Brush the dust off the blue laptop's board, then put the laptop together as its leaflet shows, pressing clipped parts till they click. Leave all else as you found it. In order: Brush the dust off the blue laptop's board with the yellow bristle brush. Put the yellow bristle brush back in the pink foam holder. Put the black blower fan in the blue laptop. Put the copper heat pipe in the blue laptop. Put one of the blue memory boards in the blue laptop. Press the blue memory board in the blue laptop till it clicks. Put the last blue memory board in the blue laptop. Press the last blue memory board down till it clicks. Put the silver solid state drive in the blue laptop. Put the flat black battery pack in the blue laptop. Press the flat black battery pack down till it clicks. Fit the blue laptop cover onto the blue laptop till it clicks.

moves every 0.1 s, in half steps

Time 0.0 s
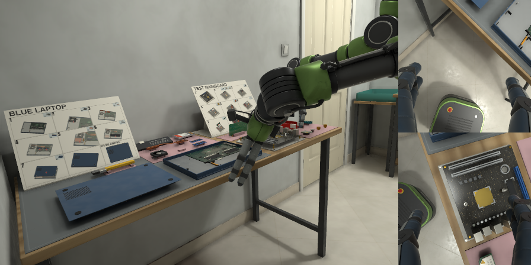C514 R591561520459591497464487592126t500425646i512574647m488574647e653484469 L521561406462588528530483594126t500575645i512426647m488426647e616486356

R502498498t500501500i500499500m500499500 L502498498t500499500i500501500m500501500
R507496484507486496500t500509500i500491500m500491500 L496504493493508507500t500491500i500509500m500509500
R517492464519464492500t500512500i500488500m500488500 L491512483481522520500t500488500i500512500m500512500
R528488448528444488500t500511500i500489500m500489500 L487516474474534532500t500489500i500511500m500511500
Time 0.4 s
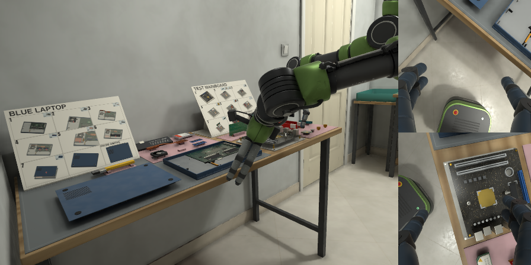C514 R593560517462592498452483586112t500435646i512564647m488564647e654484467 L520562404458587526538491592113t500566646i512436647m488436647e616486356

R536486442532434486500t500510499i500490499m500490499 L484512471468540537500t500489500i500511500m500511500
R540486443529432484500t500511500i500489500m500489500 L484500471467542537500t500489500i500511500m500511500
R543488447527430482500t500511500i500489500m500489500 L484488472466544535500t500489500i500511500m500511500
R544492453525430481500t500512500i500489500m500489500 L487480476466546533500t500489500i500511500m500511500
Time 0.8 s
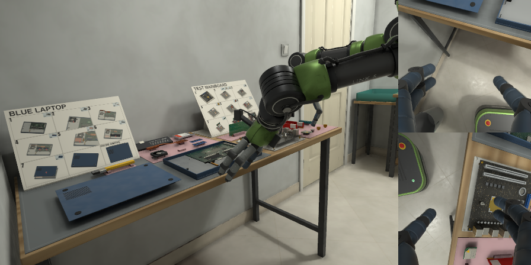C514 R600558508471596501421476556087t500447646i512551647m488551647e660486457 L516562399446581521559519578088t500553646i512448647m488448647e616486356

R547494458524428479500t500505500i500497500m500497500 L489476478465546531500t500489500i500511500m500511500
R550498462522428479500t500516499i500488500m500488500 L489476478467548529500t500489500i500511500m500511500
R552502465520428478500t500502500i500498500m500498500 L491478477467548527500t500489500i500511500m500511500
R553508469520430476500t500514498i500488499m500488499 L494482479466548525500t500489500i500512500m500512500
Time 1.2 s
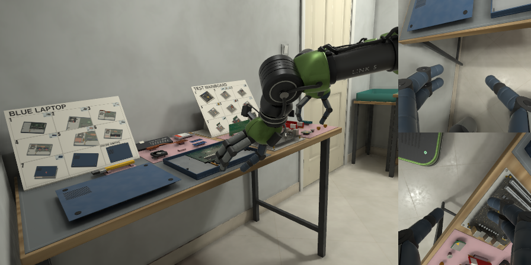C514 R608558502482598503403482514068t500458646i512543647m488543647e667486450 L514558395439576522573544553062t500540646i512461647m488461647e617485356

R552512475519430474500t500495500i500502500m500502500 L496486478466550523500t500488500i500512500m500512500
R553514481519430472500 L498490480465552521500t500488500i500512500m500512500
R554512485517430470500i500505500m500505500 L500494480465552519500t500494500i500504500m500504500
R555508489516432468500t500497500 L504500479465552517500t500490497i500508498m500508498
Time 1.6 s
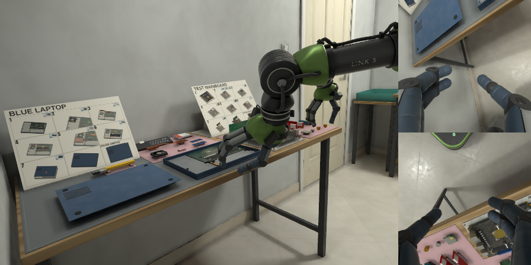C514 R618561499496599510404499471073t500454645i512544647m488544647e674486446 L514557392437573526577561518040t500528646i512472647m488472647e617485356

R552500494516432468500 L506504476464552515500t500495500i500505500m500505500
R551496498518434466500 L507508474464552513500t500490497i500508498m500508498
R551494502517434464500 L509510472463552511500t500481493i500515496m500515496
R548492507519436462500 L513514471463552507500t500496499i500503499m500503499
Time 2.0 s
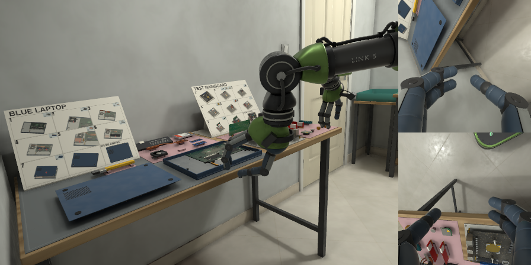C514 R627560499511597521425522437074t500454645i512545647m488545647e682484443 L515558388440574530572566480013t500513641i512483644m488483644e618485356

R545492510519436460500 L514516469462552505500t500506503i500497502m500497502
R541492512521438459500 L515516464462552503500
R538492515522440457500 L515516462462552501500
R529492513518454466500 L514514469469542500500
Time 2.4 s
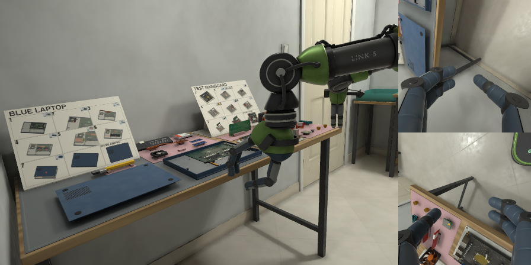C514 R634559502523589539460545420074t500454645i512545647m488545647e689483444 L518561382449580531559559445028t500523646i512478647m488478647e618485356

R518494507512472479500 L509508482481524498500
hold
L502500498
R500500500
hold
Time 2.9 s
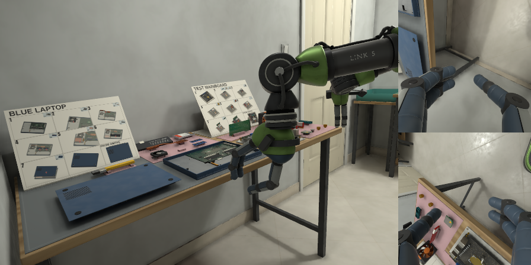C514 R635558503525586544470550419074t500454645i512545647m488545647e692482445 L518562381452582530556555438028t500523646i512478647m488478647e617485356

hold
hold
L502498500
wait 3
B505500499
B512501497
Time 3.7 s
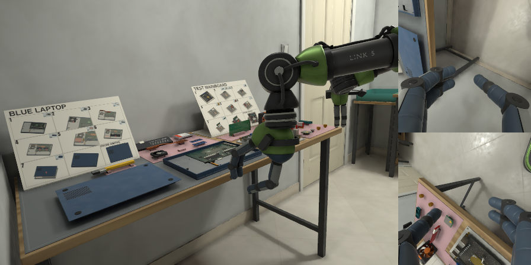C514 R635558503525586544469550419074t500454645i512545647m488545647e691482445 L518562381452582530556555438028t500523646i512478647m488478647e617485356

B521502494
B529503492
B537503491
B544503489
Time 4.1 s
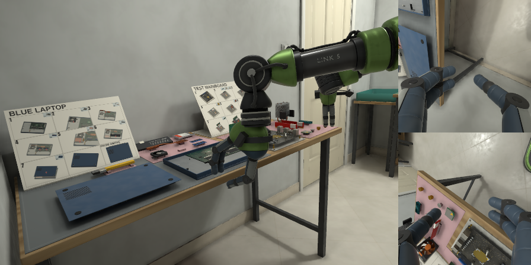C514 R626558510526586543467550420074t500454645i512545647m488545647e682482449 L506562391452582531554555437028t500523646i512478647m488478647e605485362

B549504487
B554504486
B558504485
B561504484
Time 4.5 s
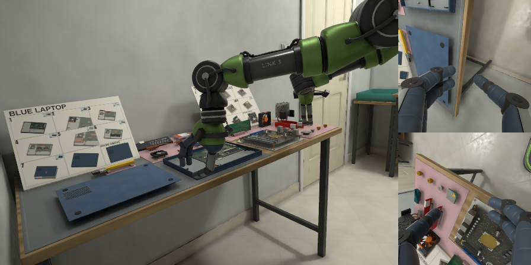C514 R610558522528586542464550421074t500454645i512545647m488545647e664482459 L485562409454582533551555434028t500523646i512478647m488478647e584485375

B563505484
B564505484
B564505484
B562504484
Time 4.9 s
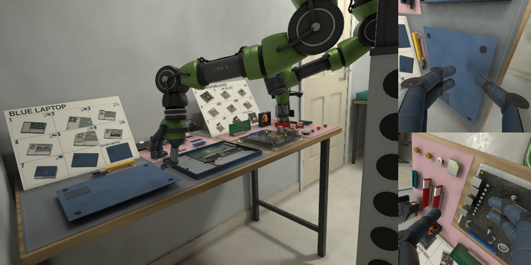C514 R592558538530586541460550423074t500454645i512545647m488545647e644482472 L462562430456582535548555432028t500523646i512478647m488478647e560485392

L502498500500500502500 B560504484
B556504485
B551504487
B545503489
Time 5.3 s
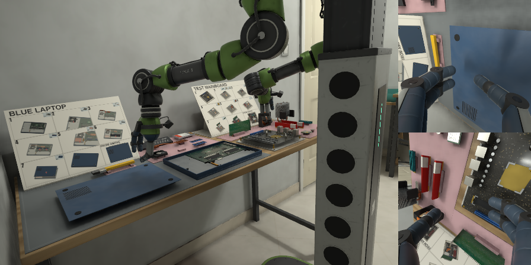C514 R577558552532586539457550425074t500454645i512545647m488545647e626482484 L443562450457582537545555430028t500523646i512478647m488478647e539485408

B539503490
B531503491
B523502494
B515501496
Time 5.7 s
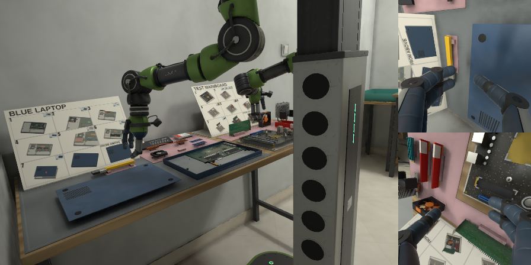C514 R570558559533586539456550426074t500454645i512545647m488545647e616482491 L433562460457582538543555429028t500523646i512478647m488478647e527485417

B508501498
hold
L504498497
hold
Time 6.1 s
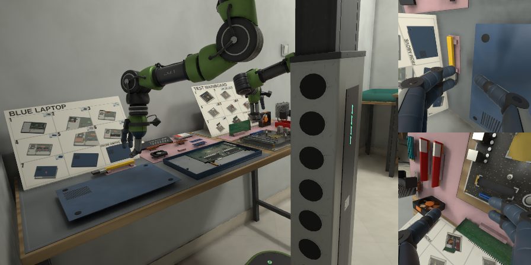C514 R570558559533586539455550426074t500454645i512545647m488545647e615482492 L433562461457582538543556429028t500523646i512478647m488478647e526485418

hold
hold
hold
hold
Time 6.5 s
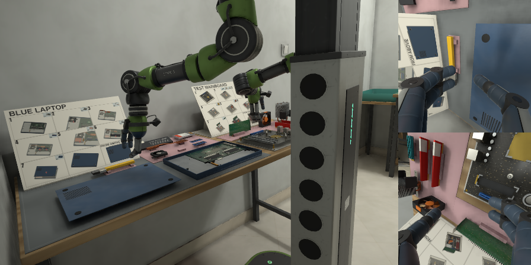C514 R570558560533586539455550426074t500454645i512545647m488545647e614482492 L433562461457582538543555429028t500523646i512478647m488478647e525485418

hold
L502498498
hold
hold
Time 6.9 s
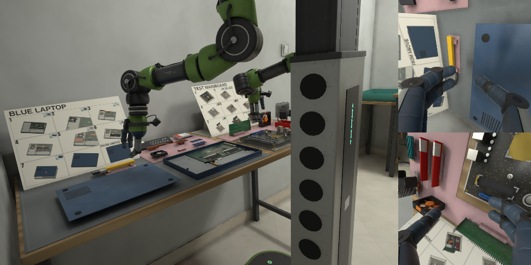C514 R570558560533586539455550426074t500454645i512545647m488545647e614482492 L433562461457582538543556429028t500523646i512478647m488478647e525485418

hold
L464510523490498490500
L426520547480498481500
L393524566471496475500
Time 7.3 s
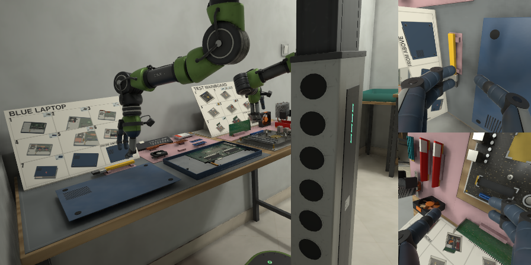C514 R570558560533586539455550426074t500454645i512545647m488545647e614482492 L428563464461585534546550427028t500523646i512478647m488478647e517486422

L391526568468496472500
L408526559473496475500
L431524544480498481500
L464514523488500490500
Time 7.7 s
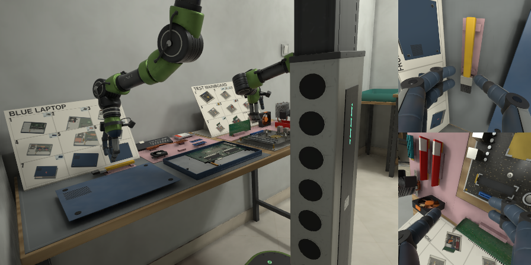C514 R569558560533586539455550426074t500454645i512545647m488545647e614482492 L410570475474595518554529421028t500523646i512478647m488478647e488482438

L487504509
hold
hold
hold
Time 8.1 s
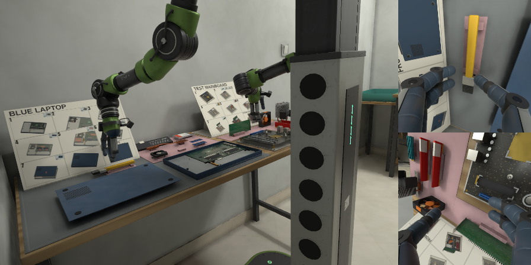C514 R570558560533586539455550426074t500454645i512545647m488545647e615482492 L409570475475596516554528420028t500523646i512478647m488478647e484480441

hold
hold
L498530500500498498500
L498558498500496498500
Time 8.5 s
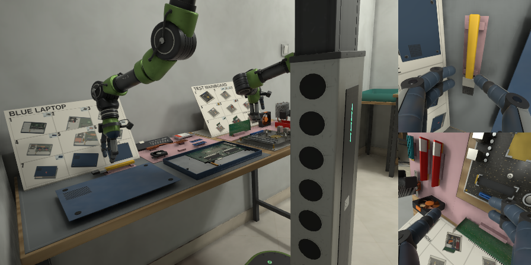C514 R570558560533586539455550426074t500454645i512545647m488545647e615482492 L409572475476596516554527421028t500523646i512478647m488478647e483479441

L498566498
L500550498
L502526500
L502510500
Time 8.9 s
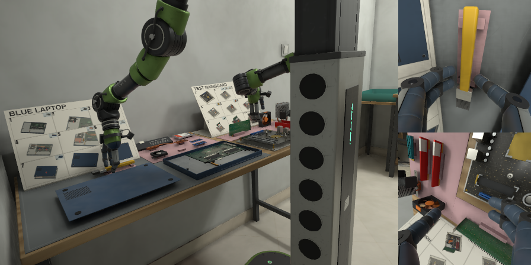C514 R570558560533586539455550426074t500454645i512545647m488545647e615482492 L408581475476596516556527421028t500523646i512478647m488478647e476476445

hold
hold
hold
hold
Lt500494500i500506500m500506500
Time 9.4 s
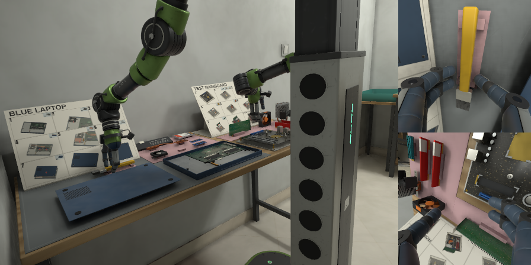C514 R570558560533586539455550426074t500454645i512545647m488545647e615482492 L408581475476596516555527421028t500523646i512478647m488478647e475476445

hold
Lt500499500i500506500m500506500
Lt500500499i500506500m500506500
Li500506500m500506500
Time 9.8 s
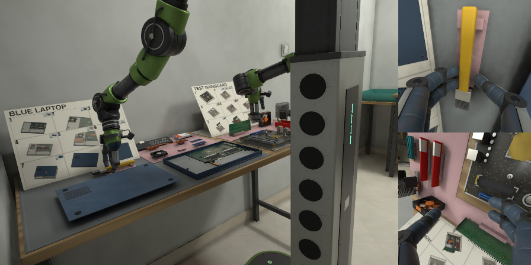C514 R570558560533586539455550426074t500454645i512545647m488545647e615482492 L408581475476596516555527421021t500522646i512484647m488484647e475476445

Li500506499m500506499
Li500506500m500506500
Li500506500m500506500
Li500505500m500505500
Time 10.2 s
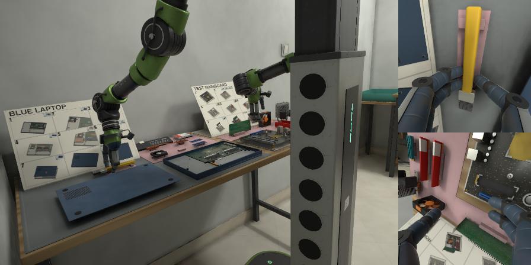C514 R570558560533586539455550426074t500454645i512545647m488545647e615482492 L408581475476596516555527421016t500523646i512490647m488490647e475476445

Li500501499m500501499
Lt500487496i500508496m500509496
Lt500475489i500516491m500517491
Lt500468484i500523488m500523488
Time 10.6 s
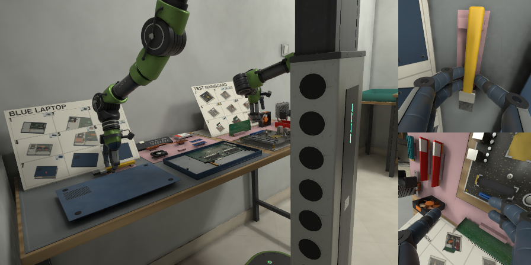C514 R570558560533586539455550426074t500454645i512545647m488545647e615482492 L409581475476596516555527421012t500522645i512493646m488493646e475476445

Lt500469484i500521489m500521488
hold
hold
Lt500471486
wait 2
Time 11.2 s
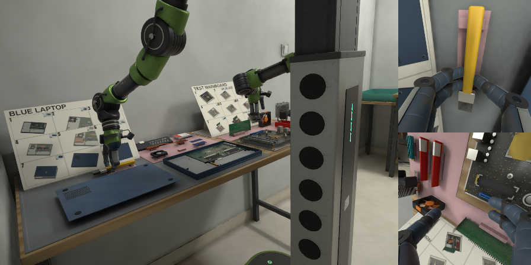C514 R570558560533586539455550426074t500454645i512545647m488545647e615482492 L408581475476596516555527421010t500520644i512493646m488493646e475476445

L510474500504498499500
L524454506506496497500
L557450521513492493500
L590464535522490488500
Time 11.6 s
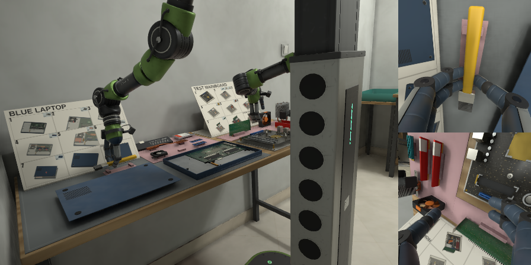C514 R570558560533586539455550426074t500454645i512545647m488545647e615482492 L412575477477596518558528423010t500520644i512493646m488493646e482479442

L615476545528488484500
L624480549529486482500
L626482549529486482500
L626484549531486480500
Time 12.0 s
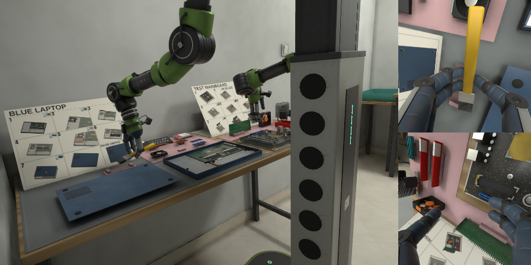C514 R570558560533586539455550426074t500454645i512545647m488545647e615482492 L432572485484593531566534433010t500520644i512493646m488493646e497484435

L626484549529488480500
L625484547526492479500
L627484544524494475500
L627484542521498473500
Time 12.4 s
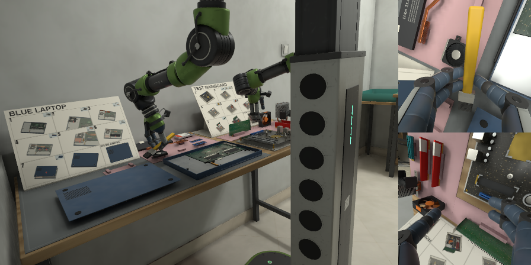C514 R570558560533586539455550426074t500454645i512545647m488545647e614482492 L453569494492589545574535443010t500520644i512493646m488493646e508486428

L627484542517502472500
L627484542515506471500
L628484540512508469500
L628484540510510467500
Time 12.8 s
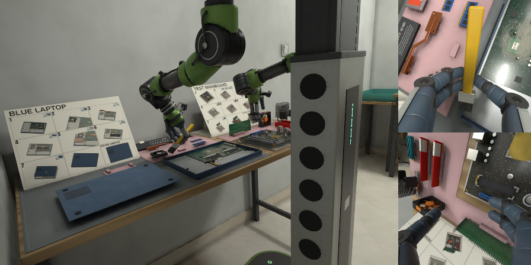C514 R570558560533586539455550426074t500454645i512545647m488545647e614482492 L475566502507585552578528444010t500520644i512493646m488493646e514486424

L628484538510512467500
L624488539510512467500
L610500533509510472500
L591512527508508476500
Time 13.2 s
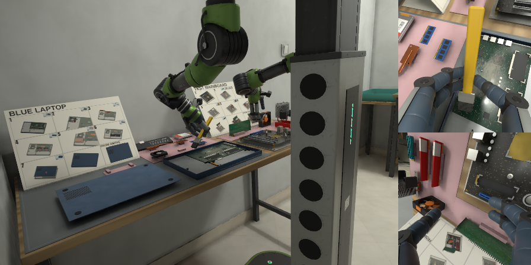C514 R570558560533586539455550426074t500454645i512545647m488545647e614482492 L496564509525579556579517441010t500520644i512493646m488493646e514486422

L558514515505506485500
L528508507502504491500
hold
hold
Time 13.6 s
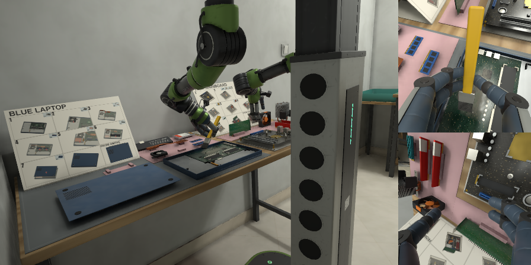C514 R570558560533586539455550426074t500454645i512545647m488545647e614482492 L503566511532576556578513439010t500520644i512493646m488493646e514486423

hold
L503520504502500498500
L507538507502502498500
L521534512
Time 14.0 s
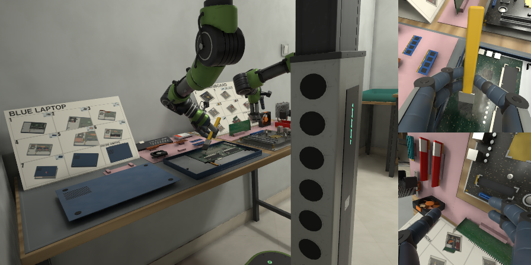C514 R570558560533586539455550426074t500454645i512545647m488545647e614482492 L504569512533576557578512438010t500520644i512493646m488493646e513486425

L536516517
L548504517
L554502516
L548502515
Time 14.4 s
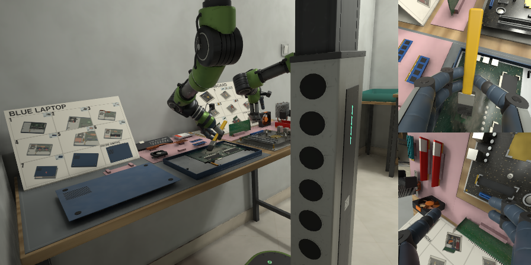C514 R570558560533586539455550426074t500454645i512545647m488545647e614482492 L511571515533576556577512438010t500520644i512493646m488493645e512486426

L540502519
L525502522
L511500526
L493498536
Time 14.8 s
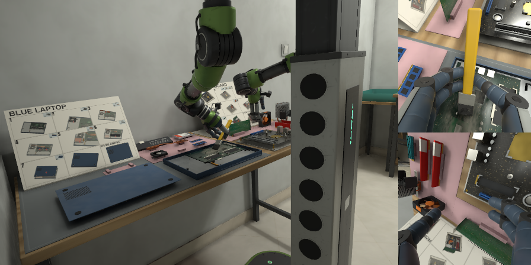C514 R570558560533586539455550426074t500454645i512545647m488545647e614482492 L516572519533576556578512438010t500520644i512493646m488493645e512486428

L482492544t500472486i500522488
L485468536
L492446510
L481454475
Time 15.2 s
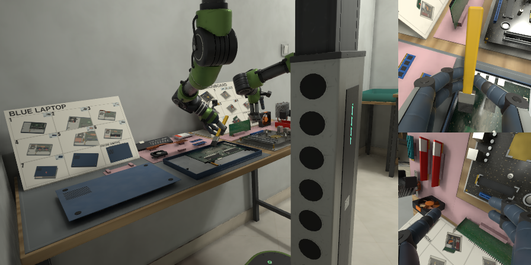C514 R570558560533586539455550426074t500454645i512545647m488545647e614482492 L513567525533576556578512438010t500520644i512493646m488493645e510486432

L465478448
L450502432
L446514433
L462532452
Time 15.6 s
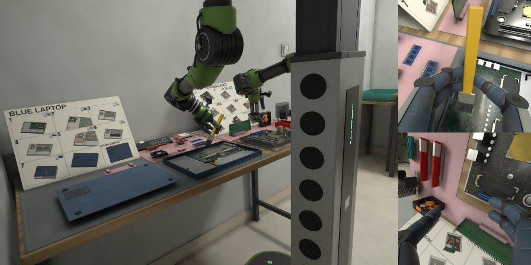C514 R570558560533586539455550426074t500454645i512545647m488545647e615482492 L506565515534575556578512438010t500520644i512493646m488493645e512486426

L486544478
L515536501500500500500
L536516515
L548504517
